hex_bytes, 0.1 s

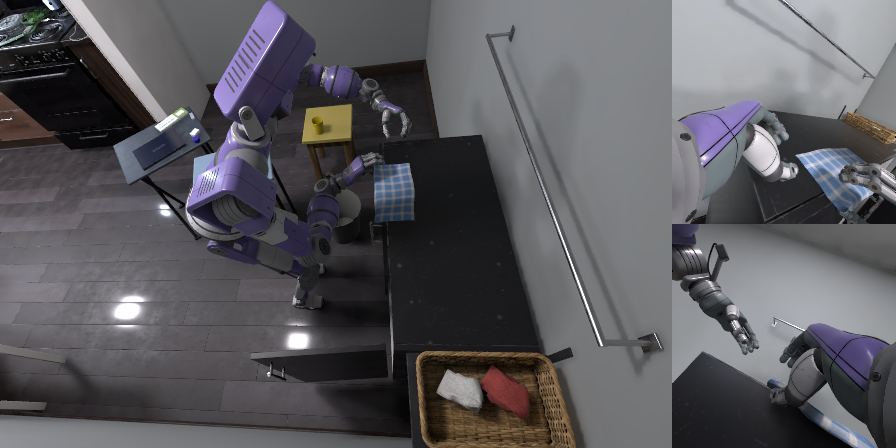R 22 926 823, 90 34 27, 33 -94 9, 45, tips 15 17 124, 21 77 125, 4 77 125, -13 78 122. L 99 882 926, -3 52 -86, -95 24 18, 40, tips 15 -19 124, 21 -74 125, 4 -75 125, -12 -75 122. Base. Camera 1750, -13 84 52, 99 15 0

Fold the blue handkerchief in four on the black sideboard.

800800800800800800A0780080080080080080080080080080080080080080080080080080093A800800800800800800800800800800800800800800800
